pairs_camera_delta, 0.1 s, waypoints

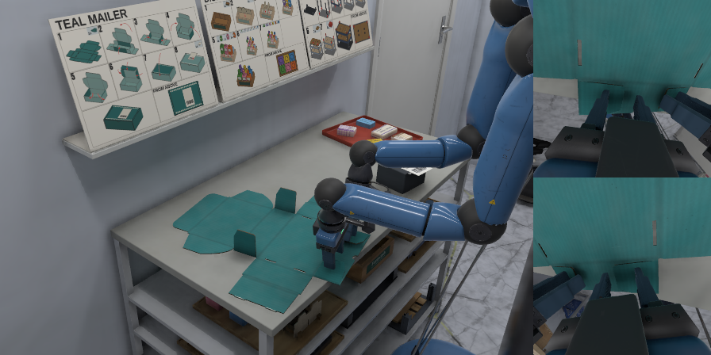R 224 153 1422, -14 96 24, 45 -16 88, 45. L 172 201 1330, 12 73 67, 45 -64 62, 46. Base. Camera 840, 0 -88 -48

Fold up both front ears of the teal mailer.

R: position x=+13 y=-54 z=+0 rotation rx=+0.0 ry=+0.2 rz=-0.6 grip=+1 | L: position x=-16 y=-29 z=-45 rotation rx=+0.0 ry=+0.3 rz=-0.5 grip=+1 | base forward=+0 left=-1 turn_left=+0.0
